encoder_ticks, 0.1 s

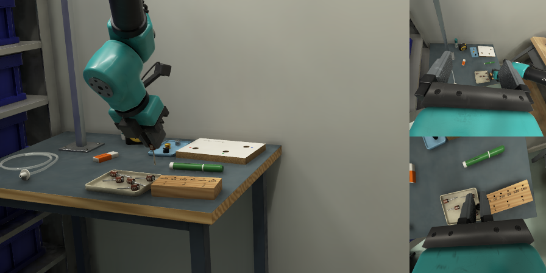R joints -16 57 87 93 -21 83, 714 4 107, 61 8 -79, 12 -99 -1, 12. L joints -15 4 121 51 -22 121, 564 229 463, 93 -8 -35, -5 -100 8, 94. Camera -134 -747 400, 78 57 -25, 58 -81 -5
1861,2698,3042,3108,1807,2990,12,1881,2097,3427,2625,1803,3427,94

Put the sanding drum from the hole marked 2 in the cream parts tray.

1800,2735,3035,2961,1769,3182,9,1881,2097,3428,2624,1804,3428,94
